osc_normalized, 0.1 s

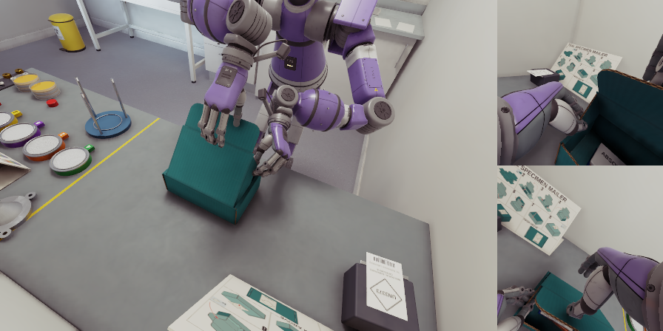R 649 47 1039, 0 0 -100, 100 0 0, 65, tips 14 7 124, 21 87 125, 4 87 125, -13 88 122. L 621 115 917, 69 -35 -63, -54 -84 -12, 1, tips 16 -39 125, 21 -57 126, 4 -51 124, -12 -47 121. Base. Camera 1008 248 1378, -63 -25 -74, -44 89 8

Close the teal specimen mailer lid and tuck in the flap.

[0.000, 0.000, 0.000, 0.000, 0.000, 0.000, -0.35, 0.000, 0.000, 0.000, 0.000, 0.000, 0.000, 0.000, 0.000, 0.000, 0.000, 0.000, 0.000, 0.000, 0.000, 0.000, 0.000, 0.000, 0.000, 1.00, 0.003, 0.029, 0.007, 0.001, -0.032, 0.010, 0.000, 0.000, 0.000, 0.000, 0.000, 0.000, 0.000, 0.000, 0.000]
